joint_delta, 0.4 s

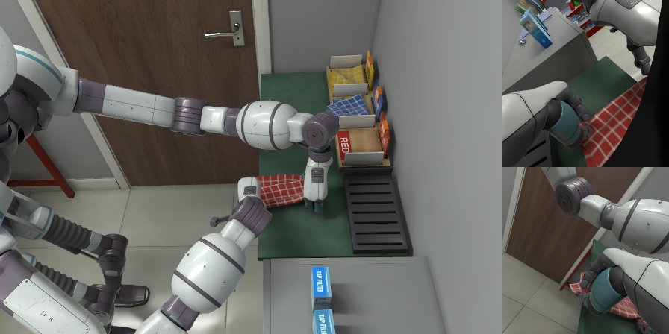R joints 77 31 -58 98 88 -60 -41, 668 73 34, 0 24 -97, 0 97 24, 8, tips 22 46 151, 30 74 153, 6 76 153. L joints 83 15 -36 64 59 -95 -62, 858 92 33, 1 25 -97, 1 97 25, 7, tips 21 -46 152, 29 -72 154, 6 -75 153. Torso joints 426. Base. Camera 781 -649 1125, -8 62 -78, 100 3 -8

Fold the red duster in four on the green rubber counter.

R500500500500500500500530t500482502i500513502m500512501 L500500500500500500500532t501518502i500485501m500487501 B500500500
